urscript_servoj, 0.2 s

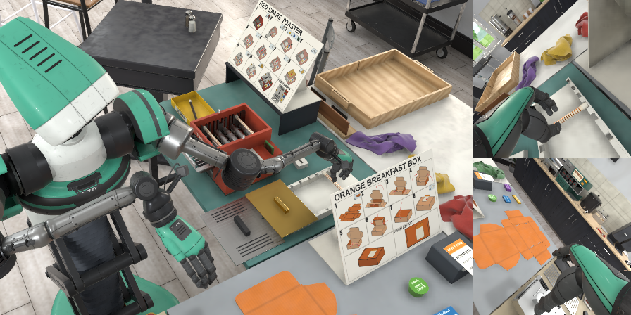R joints 112 17 -81 96 -106 83 -119, 482 87 376, 0 0 -100, 94 34 0, 96, tips 15 -12 123, 21 106 124, 4 106 125, -13 107 122, -28 104 102. L joints 73 30 101 62 -64 -46 -13, 277 820 69, 0 0 -100, -6 -100 0, 21, tips 15 -29 125, 24 -65 125, 7 -65 126, -10 -40 66, -22 -39 59. Torso joints 259. Base. Camera 1060 -255 1320, -58 45 -68, 58 81 4
servoj([1.9554, 0.2898, -1.4224, 1.6785, -1.8471, 1.4495, -2.0688]) # right
rq_move(0) # right
set_thumb([0.015, -0.012, 0.123]) # right
set_index([0.021, 0.106, 0.124]) # right
set_middle([0.004, 0.106, 0.125]) # right
set_ring([-0.013, 0.107, 0.122]) # right
set_little([-0.028, 0.104, 0.102]) # right
servoj([1.2763, 0.5238, 1.7598, 1.0895, -1.1141, -0.7977, -0.2239]) # left
rq_move(199) # left
set_thumb([0.015, -0.029, 0.125]) # left
set_index([0.024, -0.065, 0.125]) # left
set_middle([0.007, -0.065, 0.126]) # left
set_ring([-0.010, -0.040, 0.066]) # left
set_little([-0.022, -0.039, 0.059]) # left
set_torso([0.259])
set_base([0.000, 0.000, 0.0000])

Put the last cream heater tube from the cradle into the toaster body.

servoj([1.2734, 0.5295, 1.7608, 1.0812, -1.1150, -0.7965, -0.2213]) # left
set_thumb([0.015, -0.030, 0.125]) # left
set_little([-0.021, -0.039, 0.059]) # left
set_base([0.000, 0.000, 0.0002])
